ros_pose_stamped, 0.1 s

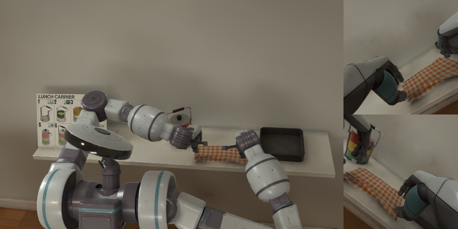R 571 -484 83, 24 0 -97, 97 5 24, 35, tips 21 30 153, 30 86 155, 6 86 154. L 579 -270 106, 26 -3 -97, -96 7 -26, 30, tips 22 -33 154, 30 -83 155, 6 -83 155. Base. Camera -809 -496 1270, 80 19 -57, 15 -98 -12
right_pose: {position: {x: 0.5707, y: -0.4842, z: 0.0832}, orientation: {x: 0.684, y: 0.720, z: 0.081, w: 0.089}}
right_gripper: {position: 0.0350}
right_thumb: {thumb_x: 0.0212, thumb_y: 0.0304, thumb_z: 0.1530}
right_index: {index_x: 0.0299, index_y: 0.0859, index_z: 0.1546}
right_middle: {middle_x: 0.0055, middle_y: 0.0857, middle_z: 0.1542}
left_pose: {position: {x: 0.5786, y: -0.2696, z: 0.1063}, orientation: {x: -0.674, y: 0.727, z: -0.100, w: 0.086}}
left_gripper: {position: 0.0304}
left_thumb: {thumb_x: 0.0217, thumb_y: -0.0325, thumb_z: 0.1536}
left_index: {index_x: 0.0299, index_y: -0.0832, index_z: 0.1549}
left_middle: {middle_x: 0.0058, middle_y: -0.0834, middle_z: 0.1548}
base: {forward: 0.0000, left: 0.0000, turn_left: 0.000}

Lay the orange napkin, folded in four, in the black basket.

right_pose: {position: {x: 0.5768, y: -0.4762, z: 0.0851}, orientation: {x: 0.622, y: 0.775, z: 0.075, w: 0.078}}
right_gripper: {position: 0.0539}
right_thumb: {thumb_x: 0.0213, thumb_y: 0.0194, thumb_z: 0.1530}
right_index: {index_x: 0.0299, index_y: 0.0969, index_z: 0.1546}
right_middle: {middle_x: 0.0055, middle_y: 0.0967, middle_z: 0.1542}
left_pose: {position: {x: 0.5794, y: -0.2541, z: 0.1513}, orientation: {x: -0.674, y: 0.727, z: -0.098, w: 0.086}}
left_gripper: {position: 0.0307}
left_thumb: {thumb_x: 0.0218, thumb_y: -0.0323, thumb_z: 0.1537}
left_index: {index_x: 0.0299, index_y: -0.0833, index_z: 0.1549}
left_middle: {middle_x: 0.0058, middle_y: -0.0836, middle_z: 0.1548}
base: {forward: 0.0001, left: 0.0001, turn_left: 0.000}
